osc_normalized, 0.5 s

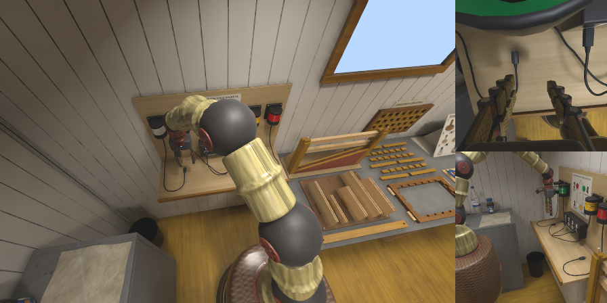R 621 278 141, 3 -1 -100, -8 -100 1, 51. Camera 53 181 876, 62 -13 -77, -19 -98 0

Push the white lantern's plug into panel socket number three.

[0.112, 0.183, -0.409, 0.000, 0.000, 0.000, 0.23]
